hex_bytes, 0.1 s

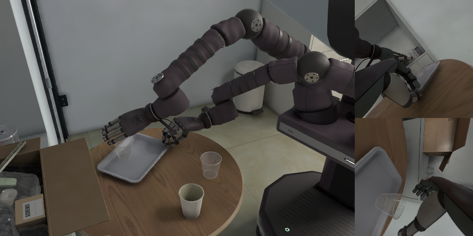R -211 716 1005, -53 65 55, -73 -1 -69, 99, tips 15 -15 139, 21 99 140, 4 98 141, -13 99 136, -27 102 121. L -53 803 1062, -61 77 -19, 73 64 22, 9, tips 15 -29 140, 20 -52 140, 4 -53 140, -12 -50 136, -27 -50 121. Camera 1528, -1 55 84, 100 2 0

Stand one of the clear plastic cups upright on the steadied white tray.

83B7C97BE7F886B8412198008008008008008008008008008008008008008008008038097E8800800800DE280381C7F78017DF7F88007E17FA7FE7E38048007DA800
